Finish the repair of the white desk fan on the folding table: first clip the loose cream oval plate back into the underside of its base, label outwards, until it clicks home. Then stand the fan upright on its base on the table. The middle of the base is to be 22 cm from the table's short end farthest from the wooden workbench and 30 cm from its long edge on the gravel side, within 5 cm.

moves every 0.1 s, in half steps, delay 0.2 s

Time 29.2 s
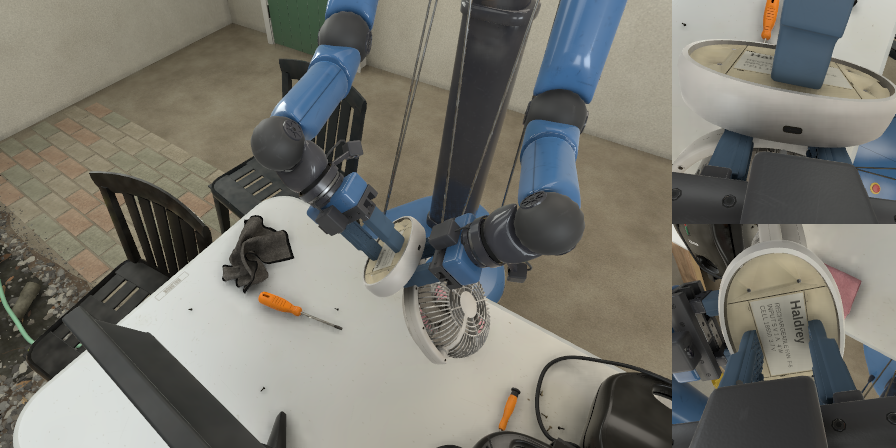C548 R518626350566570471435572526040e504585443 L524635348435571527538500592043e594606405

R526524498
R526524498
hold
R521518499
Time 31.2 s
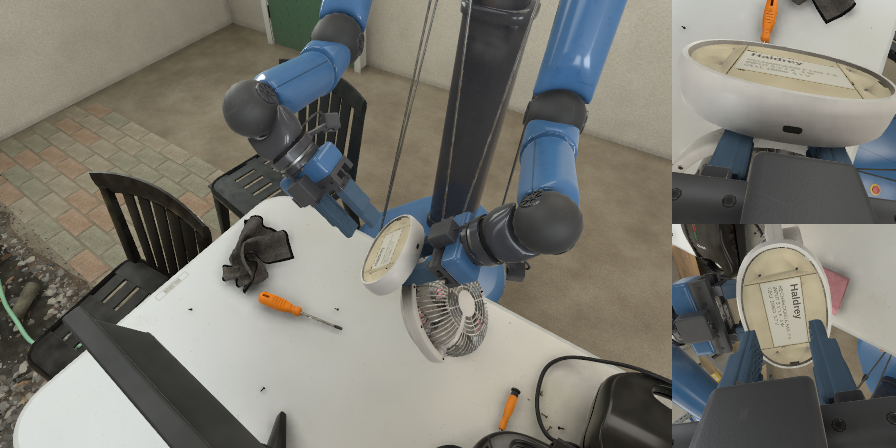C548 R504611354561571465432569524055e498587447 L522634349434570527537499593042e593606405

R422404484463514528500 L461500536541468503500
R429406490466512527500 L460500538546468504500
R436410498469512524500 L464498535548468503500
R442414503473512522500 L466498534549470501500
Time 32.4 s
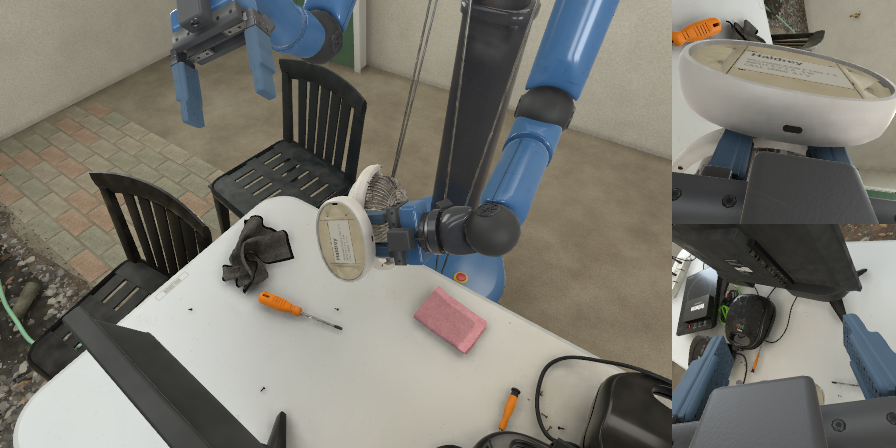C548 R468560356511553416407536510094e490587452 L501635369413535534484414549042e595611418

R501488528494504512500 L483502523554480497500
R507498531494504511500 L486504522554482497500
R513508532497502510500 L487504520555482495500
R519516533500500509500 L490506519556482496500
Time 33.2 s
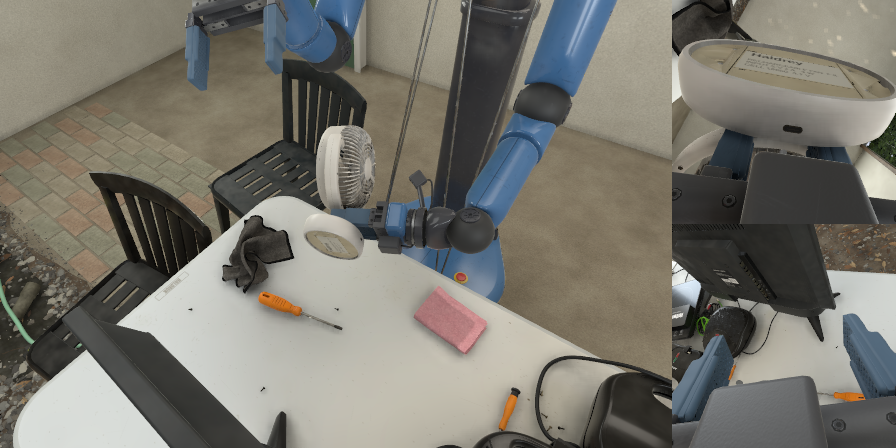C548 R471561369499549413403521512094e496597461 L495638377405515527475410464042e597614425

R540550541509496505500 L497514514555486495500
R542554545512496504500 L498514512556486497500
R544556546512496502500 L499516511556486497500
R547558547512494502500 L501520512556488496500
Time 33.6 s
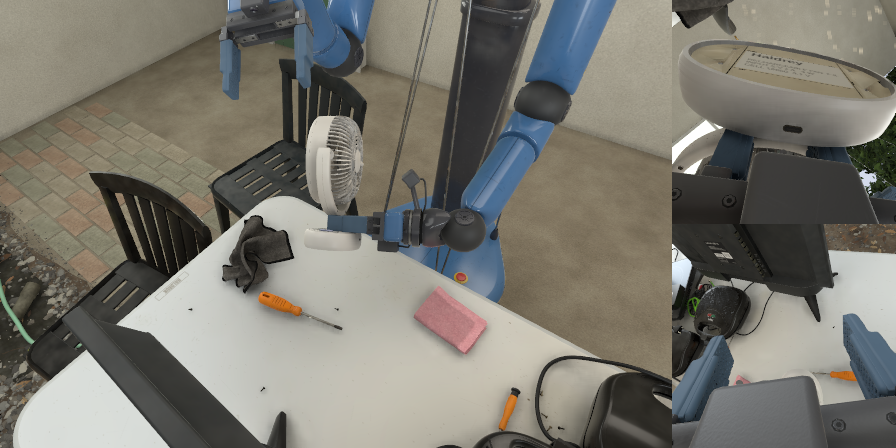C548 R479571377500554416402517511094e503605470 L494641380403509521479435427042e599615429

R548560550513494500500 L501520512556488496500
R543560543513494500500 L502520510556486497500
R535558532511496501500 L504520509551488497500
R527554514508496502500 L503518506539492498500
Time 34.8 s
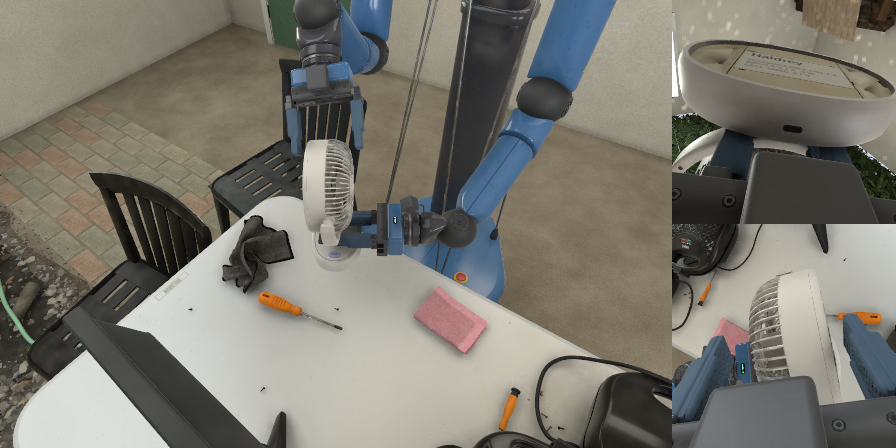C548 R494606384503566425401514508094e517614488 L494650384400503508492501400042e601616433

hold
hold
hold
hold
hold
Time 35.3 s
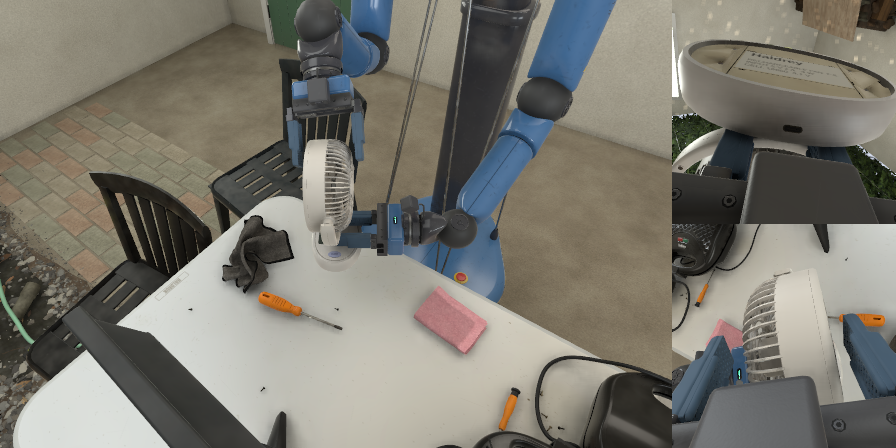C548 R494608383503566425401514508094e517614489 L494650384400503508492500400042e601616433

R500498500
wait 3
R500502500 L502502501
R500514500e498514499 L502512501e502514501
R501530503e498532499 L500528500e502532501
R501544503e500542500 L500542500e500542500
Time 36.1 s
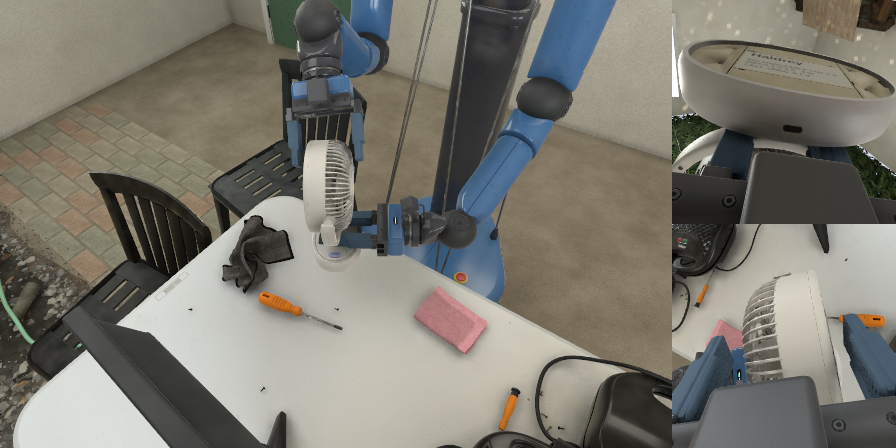C548 R494609383503566425401514508094e517615488 L494651384400503508492500400042e601617433

R500550500e501544503 L500550500e497542496
R500548500e501542503 L500548500e498542499
R502544501e500542500 L500542500e500542500
R502540501e498542499 L501538503e502542501
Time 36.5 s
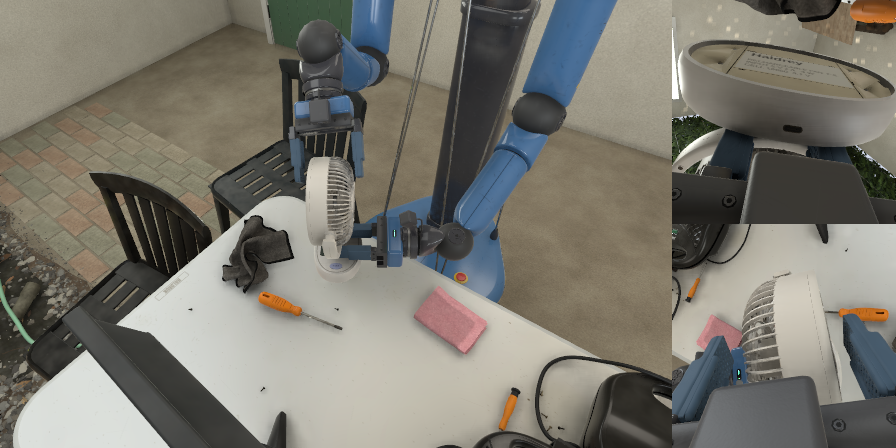C548 R494620383503566425401514508094e517624489 L494662383400503508492500400042e601626433

R502542501e498540499 L501538503e502542501
R500540500e498540499 L500540500e500542500
R500536500e497540496 L500536500e502542501
R500526500e496538491 L500524500e506540505
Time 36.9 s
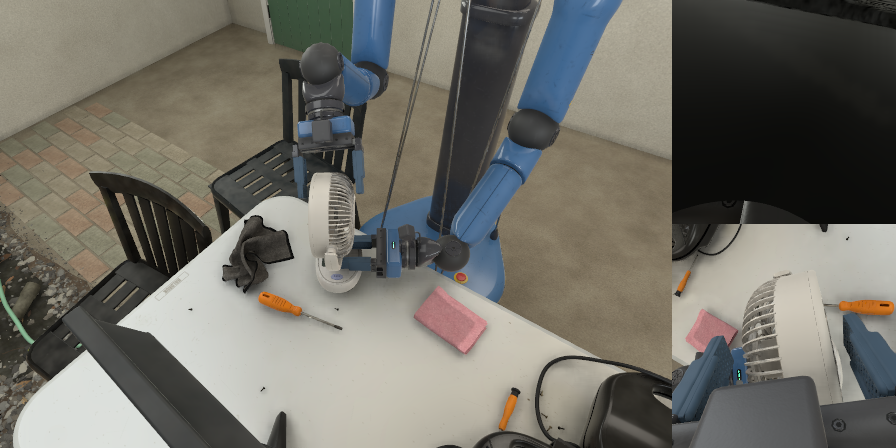C548 R494629383503566425401514508094e517634489 L494671384400503508492500400042e601635433

hold
hold
hold
hold
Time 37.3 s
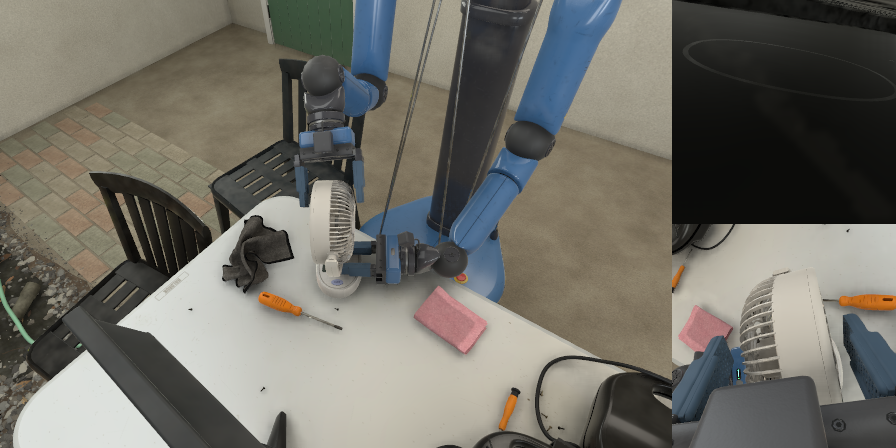C548 R495632383503566425401514508094e517638488 L494674384400502508492500400042e601640433

hold
R499500502500498500472
hold
R500500500
hold
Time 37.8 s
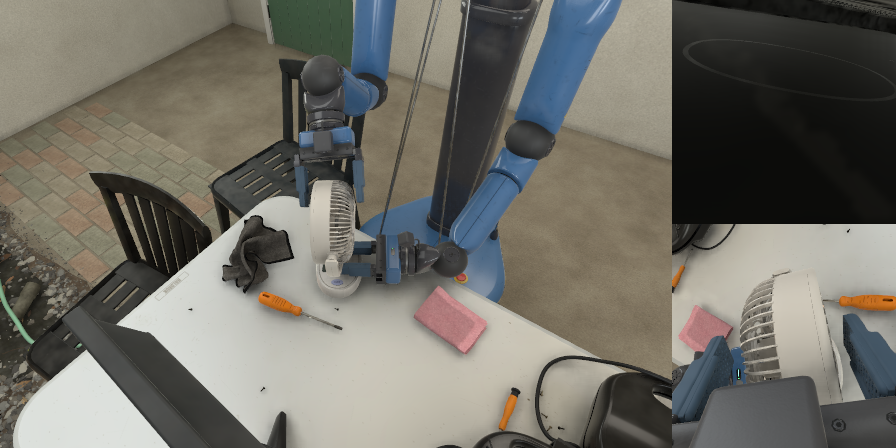C548 R494632383504566425401514507094e517638488 L494674384400502508492500400042e601640433

hold
hold
hold
hold
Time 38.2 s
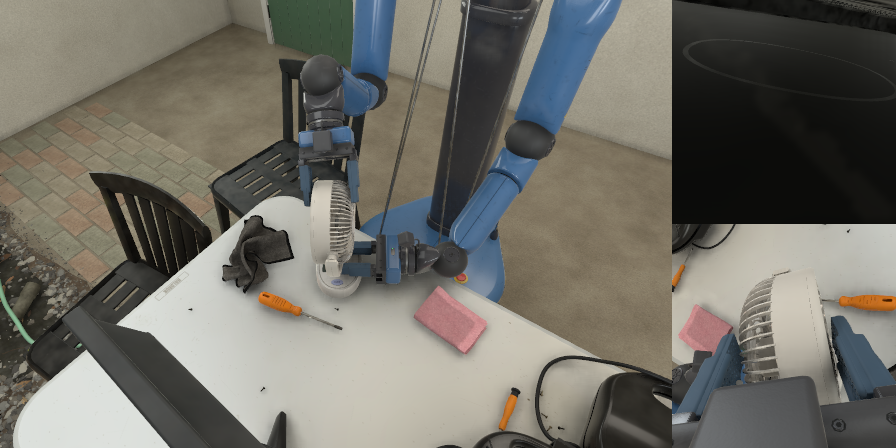C548 R494632383504566425401514508075e517638488 L494674384400502508492500400042e601640433

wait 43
R500506500
R500510500
R500512500
R501514498503500499500 L502506501500500500522
hold
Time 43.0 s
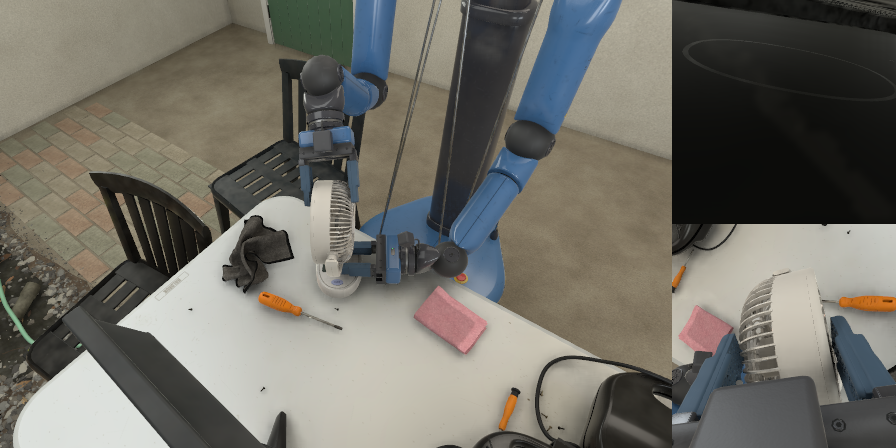C548 R494632383503565424401514508075e517639489 L494674384400502508492500400042e601640433

hold
hold
hold
R499514497 L500506504
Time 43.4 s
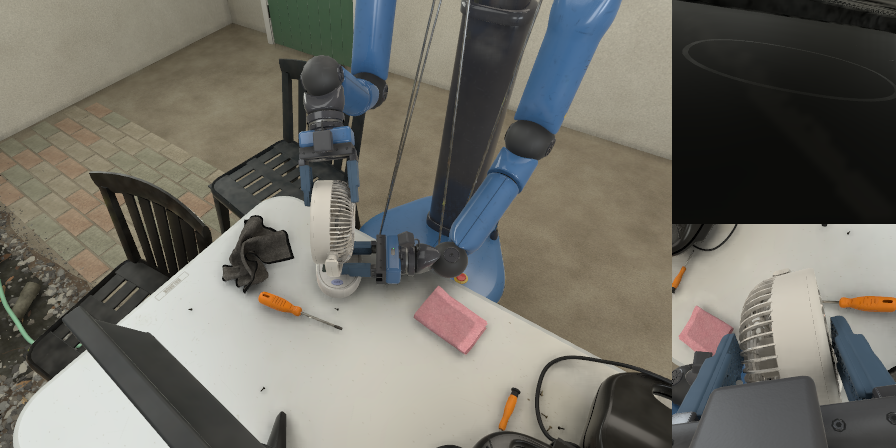C548 R495632383503565424401514507075e517639489 L494673383400502508492500400061e601640433

hold
L499502502
L501500503500500500500
L509500500
L517500498
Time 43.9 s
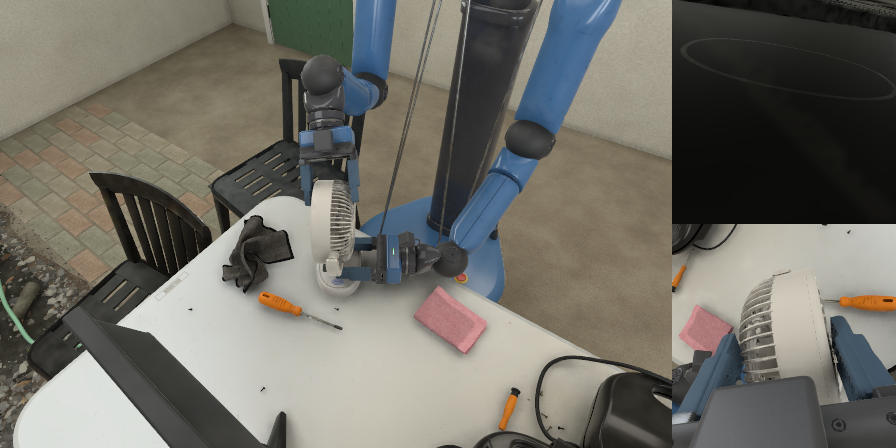C548 R495632383503565424401514507075e517639489 L494674384400502508492500400064e602640434

L525500495
L531500496
L537498494
L540496496
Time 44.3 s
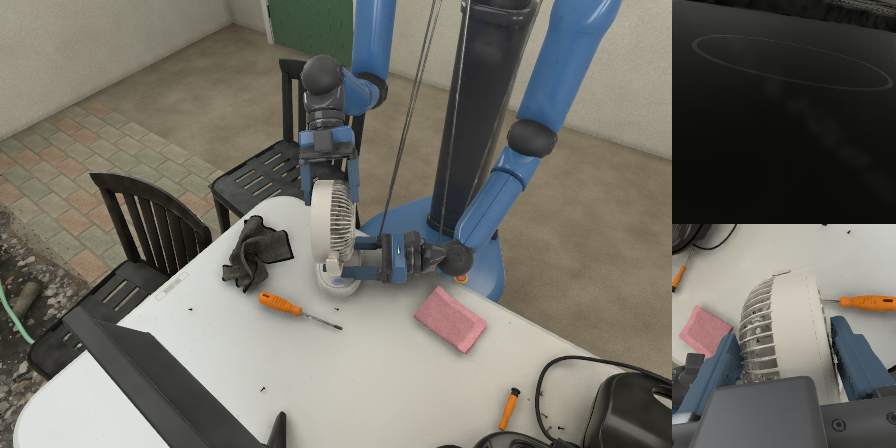C548 R495632383503565424401514507075e517639489 L499673384400502508492500400064e604641436

R499512497 L546488495
R499508497 L547482495
R499504497 L541476494
R499502497 L531474496
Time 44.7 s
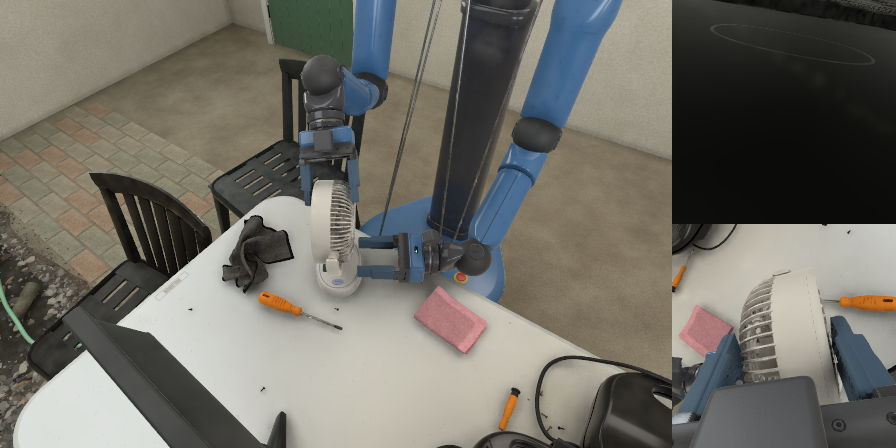C548 R495632383503565424401514507075e517639489 L508671383400502508492500400064e609641441

R499500497 L517482498
hold
hold
hold
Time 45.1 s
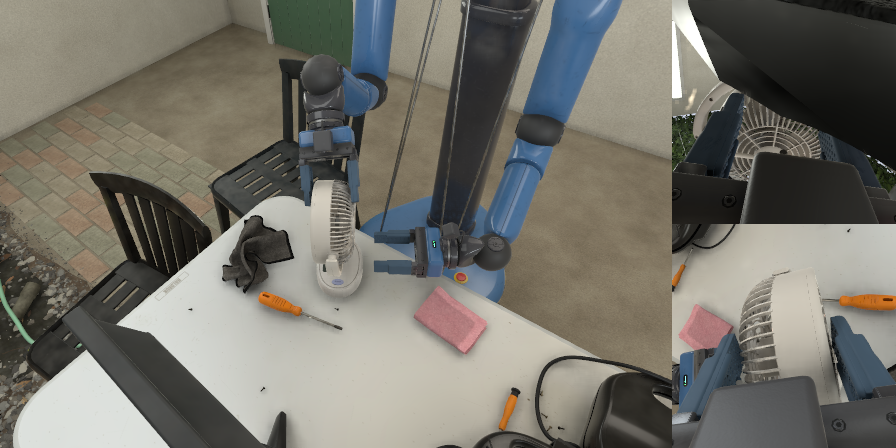C548 R495632383504566425401514508075e517638488 L514667382400502508492500400064e611641444

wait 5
R498500499 L500498500500500500529
R494488495 L503492499499500497500
R489474490 L507482499499500493500
R480456483 L514470498500500487500
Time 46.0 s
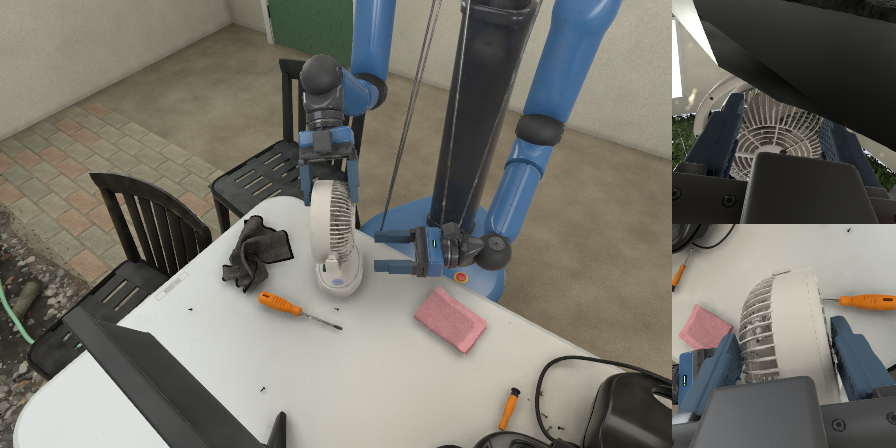C548 R494632383504567425401514508075e516638487 L514666382400503508492500400064e611641444

R470448475 L521460499499500481500
R451456463497504501500 L522456500499500481500
R432472449497506501500 L521458499499500481500
R418488437498506499500 L514470498498500486500
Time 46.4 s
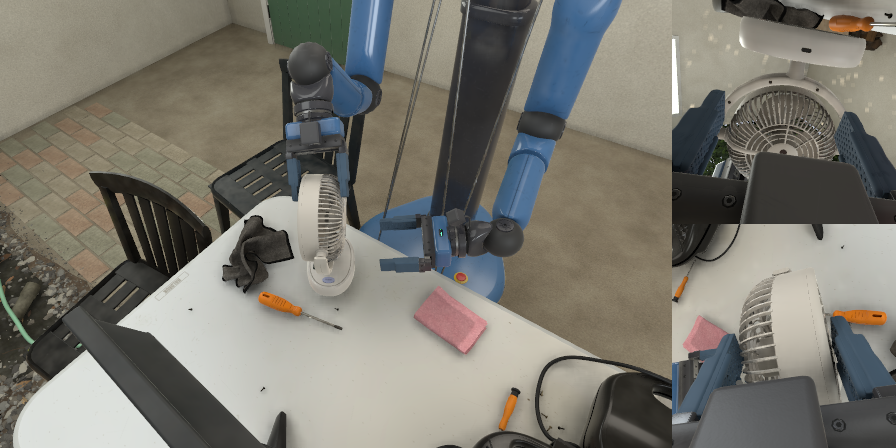C548 R487623377503566425401514509075e511634477 L518658382401515508492500400093e613641448

R410494430500506500500 L508480497499500493500
R406498429500508500500 L504490500
R408496429500508500500 L502496501500500500500
R408496429499508502500
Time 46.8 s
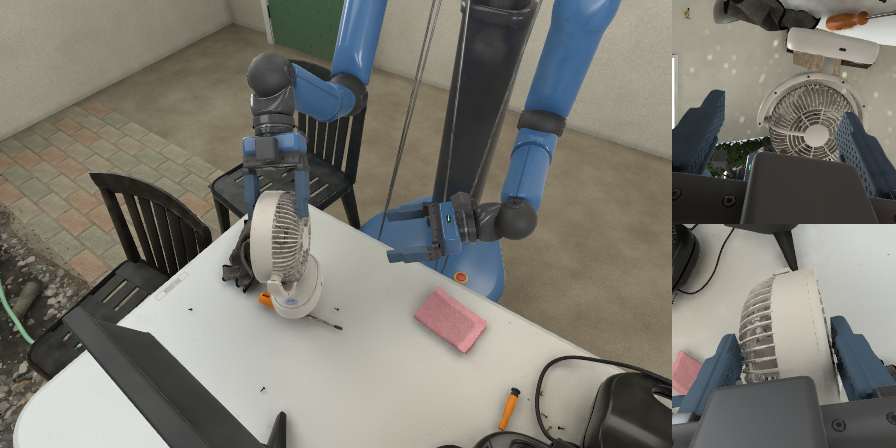C548 R468622361500566425402515513075e501626465 L520654381403522508492500400093e613641449

R408494429499508502500
R406496429500508500500 L500500500500500500500
R408498429500506500500 L500500500
R418502437500506500500
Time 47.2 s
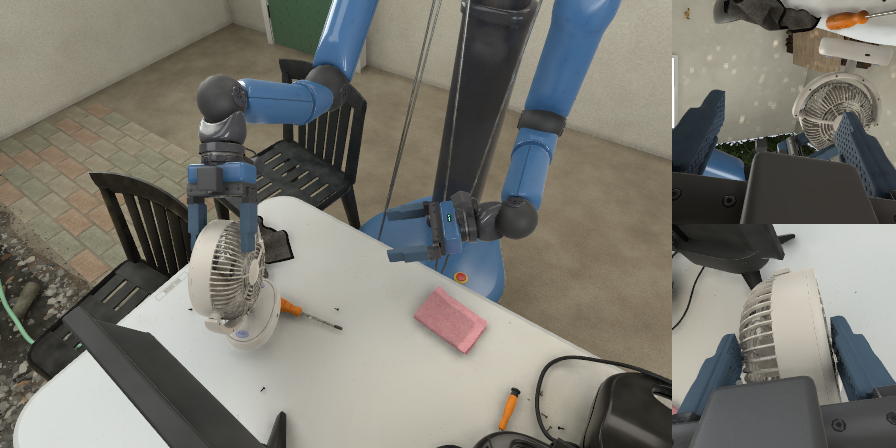C548 R448621345496566425403514518075e490612452 L520654381403522508492500400093e613641449

R431508446500506500500
R450520462
R468532479
R483538489500502500500
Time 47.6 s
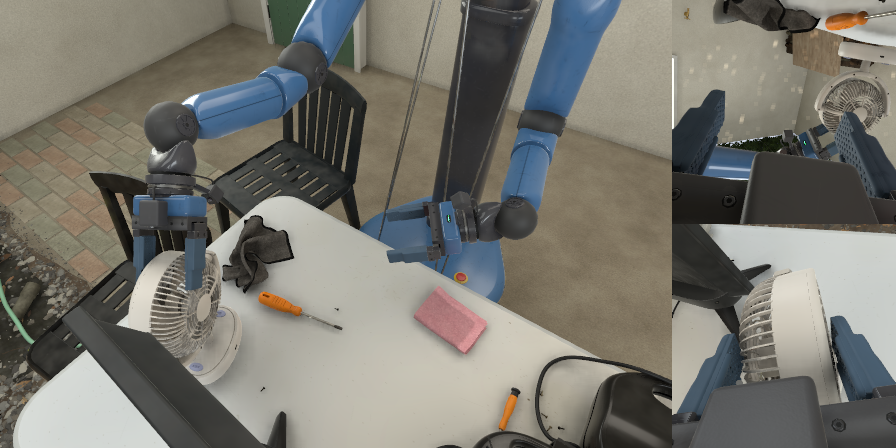C548 R432624333493567426403514521075e481594443 L520654381403522508492500400093e613641449

R494536495
R498524499
R500512500
R502506501500500500500
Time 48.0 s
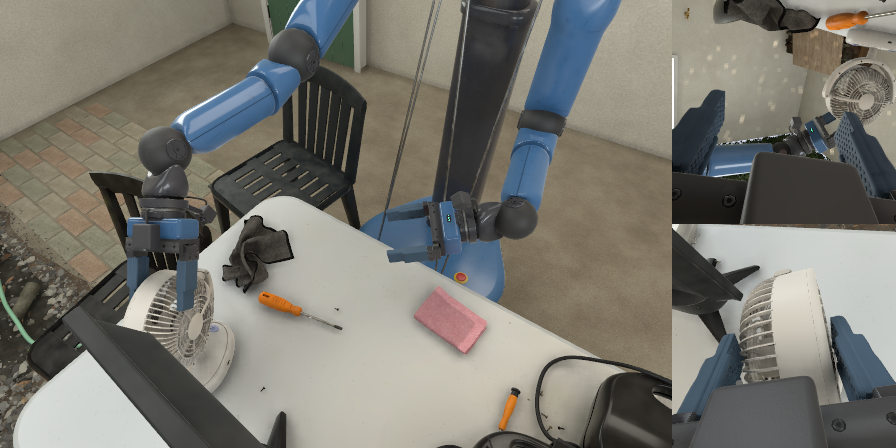C548 R430632331493566426404514522075e479590441 L520654381403522508492500400093e613641449

R502506501
hold
hold
hold
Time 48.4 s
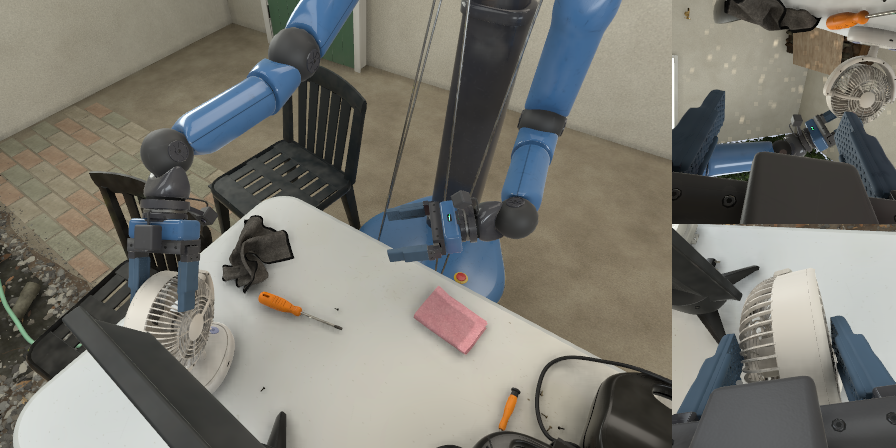C548 R430632332493566425404514522075e479590442 L521654382403522508492500400093e613641449

hold
R503506499
R501508498
hold
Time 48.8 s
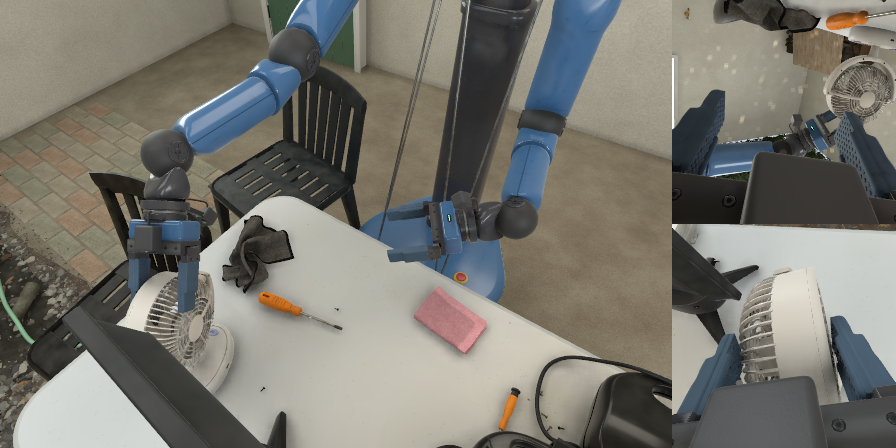C548 R430632332492566425403514522075e479590442 L521654382403522508492500400093e613641449

hold
hold
R501508498500500500519
hold
hold
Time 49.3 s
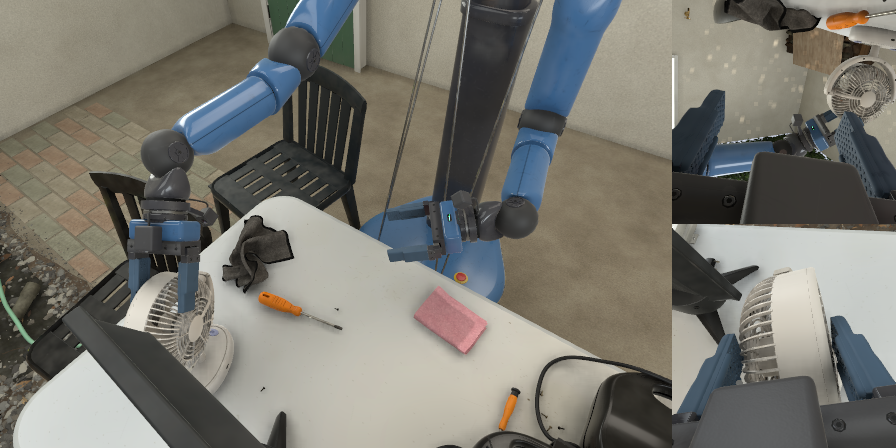C548 R430632332492566425403514522075e479590441 L521654382403522508492500400093e613641449

hold
hold
hold
hold
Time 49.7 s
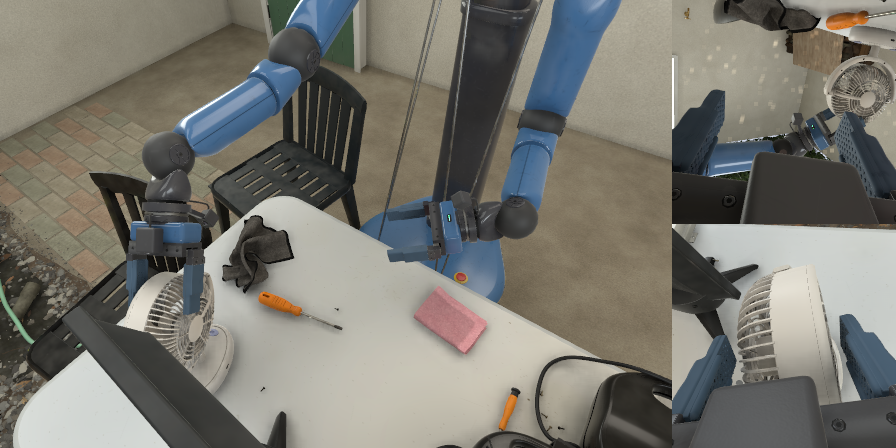C548 R430634331492566425404514522094e479590441 L520654381403522508492500400093e613641449

R503490508
R504480513
R504466522
R507450531
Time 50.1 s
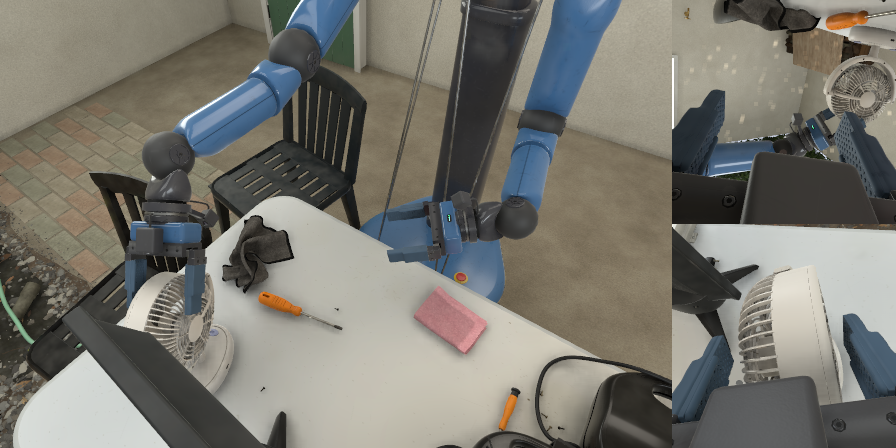C548 R430632332492566425403514522094e480593443 L520654382403522508492500400093e613641449

R511438540
R511430544
R509438539
R506456528
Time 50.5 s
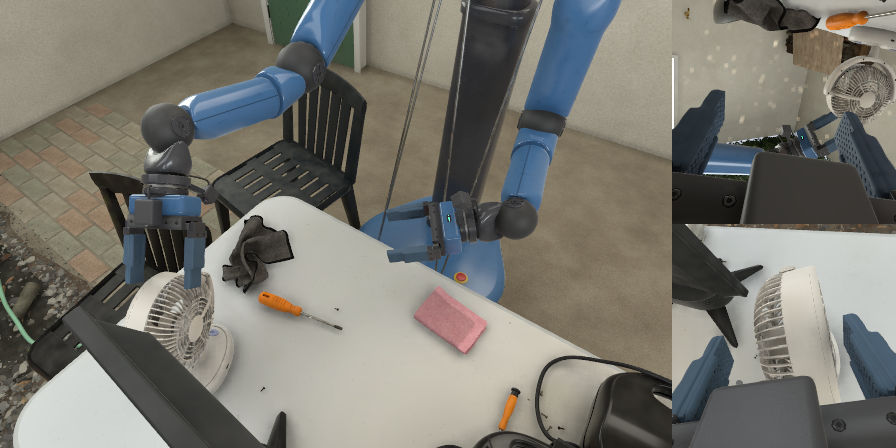C548 R432621340492566425404514522094e481601448 L520654381403522508492500400093e613641449

R503478515
R502492505
hold
hold
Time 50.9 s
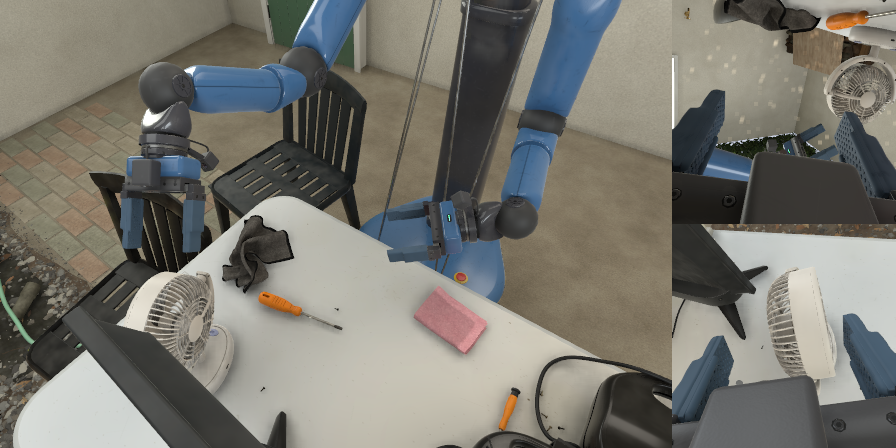C548 R433613345492566425404514522094e481603449 L520654382403522508492500400093e613641449

hold
hold
R500496500
R499494502
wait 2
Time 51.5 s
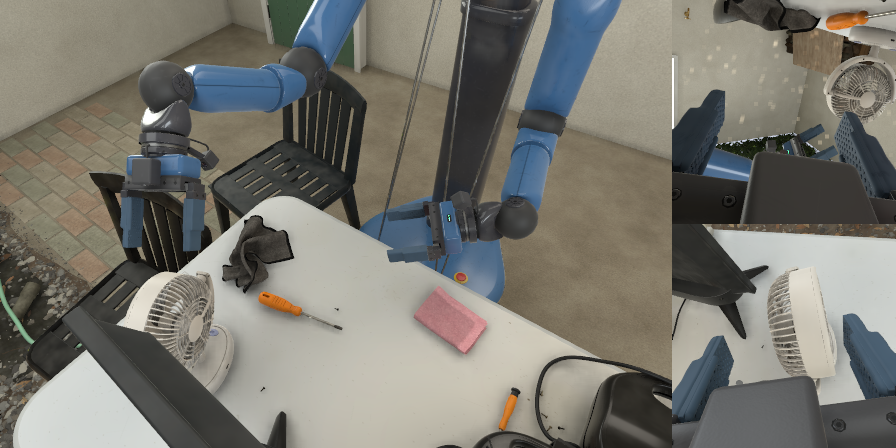C548 R433612345492566425404514522094e481602449 L520654381403522508492500400093e613641449

hold
hold
hold
hold
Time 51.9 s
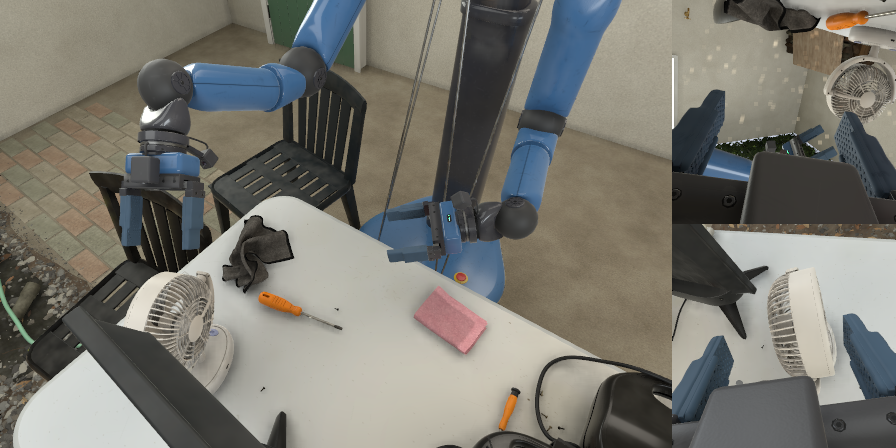C548 R433612345492566425404514522094e481602449 L520654381403522508492500400093e613641449

hold
hold
hold
hold
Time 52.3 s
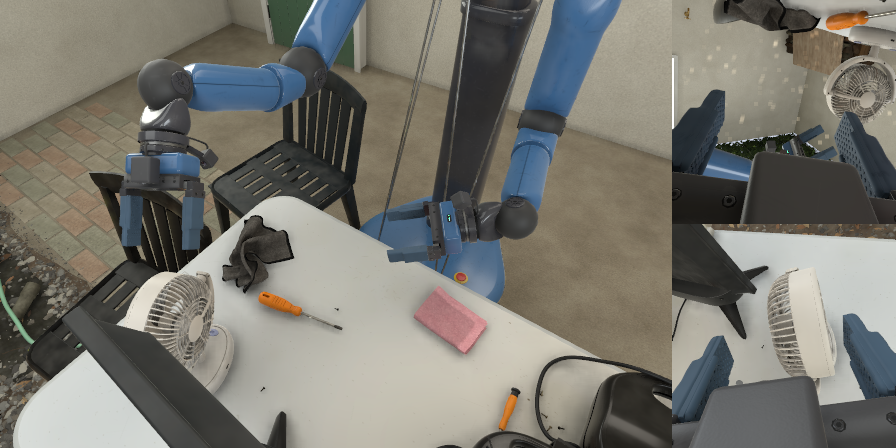C548 R433612345492566425404514522094e481602449 L520654381403522508492500400093e613641449

done
